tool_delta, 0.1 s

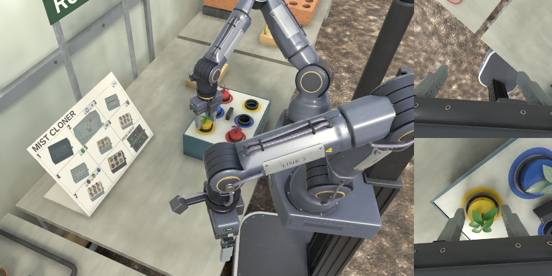R 18 886 938, 0 100 0, 80 0 61, 58. L 42 700 389, 0 100 0, -22 0 97, 110. Base. Camera 1025, 2 72 69, 100 -3 0

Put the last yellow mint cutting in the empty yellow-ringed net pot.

R502501452500500500500 L500500500 B500500500
